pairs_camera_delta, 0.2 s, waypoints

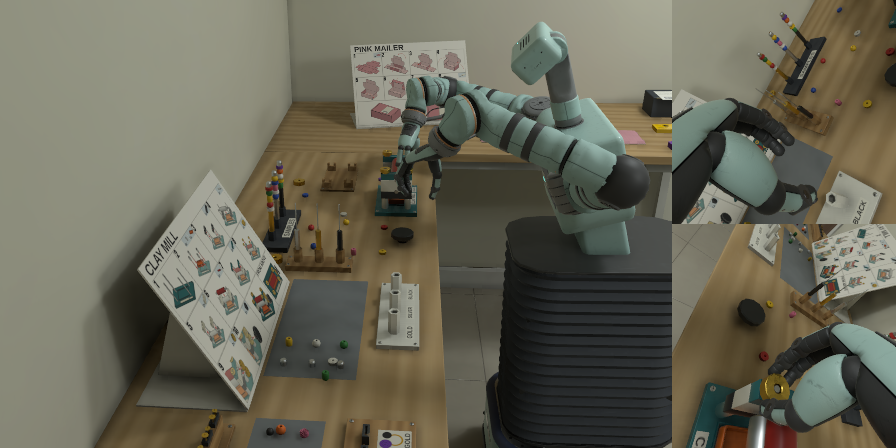R 186 -141 1829, 3 90 43, -51 38 -77, 19, tips 11 24 104, 21 55 105, 5 55 104. L 167 -64 1421, 2 90 43, 86 20 -48, 40, tips 12 -13 104, 20 -66 105, 5 -66 105. Base. Camera 783, -2 -90 -43

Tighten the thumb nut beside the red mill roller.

R: position x=+0 y=+0 z=-1 rotation rx=+0.4 ry=+15.2 rz=+7.7 grip=-15 thumb thumb_x=+4 thumb_y=+24 thumb_z=-9 index index_x=-2 index_y=-11 index_z=-3 middle middle_x=+0 middle_y=-10 middle_z=-4 | L: position x=+0 y=+0 z=+0 grip=-1 thumb thumb_x=+0 thumb_y=+0 thumb_z=+0 index index_x=+0 index_y=+0 index_z=+0 middle middle_x=+0 middle_y=+0 middle_z=+0 | base forward=+0 left=+0 turn_left=+0.0
